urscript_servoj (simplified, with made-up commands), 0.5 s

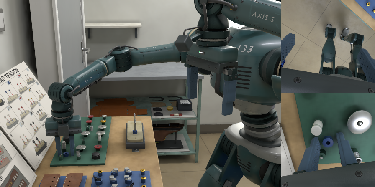R joints 83 31 -96 62 -91 79 -44, 585 -234 21, 0 0 -100, -97 24 0, 30. L joints 121 54 -90 115 118 -104 65, 359 211 300, 0 0 -100, 0 -100 0, 110. Torso joints 410. Base. Camera 772 729 518, -42 -86 -30, -90 44 -1
right: servoj([1.4445, 0.5421, -1.6704, 1.0882, -1.5906, 1.3714, -0.7763])
right: rq_move(186)
left: servoj([2.1041, 0.9340, -1.5673, 2.0131, 2.0546, -1.8159, 1.1422])
left: rq_move(0)
set_torso([0.410])
set_base([0.000, 0.000, 0.0000])

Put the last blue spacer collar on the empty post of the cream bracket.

right: rq_move(229)
set_base([0.000, 0.000, -0.0003])
